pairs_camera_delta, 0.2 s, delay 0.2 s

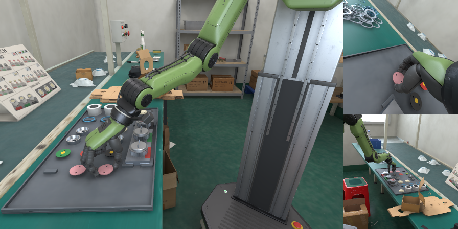R -183 145 551, -3 91 41, -88 16 -44, 37, tips 15 20 124, 24 72 126, 6 71 125, -10 40 63. Base. Camera 1150, 1 -90 -43

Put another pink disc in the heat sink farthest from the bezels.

position x=+3 y=-5 z=-1 rotation rx=+0.1 ry=+0.0 rz=+0.1 grip=-15 thumb thumb_x=+0 thumb_y=+4 thumb_z=-1 index index_x=+0 index_y=-2 index_z=+0 middle middle_x=+0 middle_y=-3 middle_z=-1 ring ring_x=+0 ring_y=+0 ring_z=-1
